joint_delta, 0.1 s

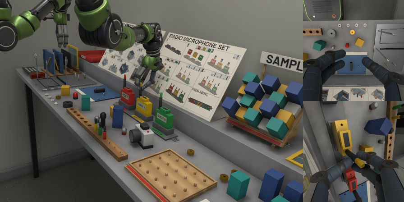R joints -28 28 64 -9 -77 -148, 544 42 138, -40 2 -92, -92 4 40, 0, tips 0 -9 145, 12 14 147, -12 2 144. L joints 24 -13 136 -34 -99 -133, 328 399 272, 0 -1 -100, 11 99 -1, 31, tips 0 25 145, 12 -23 147, -12 -24 146. Torso joints 824. Base. Camera -110 -848 501, 59 73 -36, 79 -60 8

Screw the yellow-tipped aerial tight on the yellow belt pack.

R514485524443431787501t500509496i500488496m500499499 L500499501500500500499t500500500i500500500m500501500 B500500500
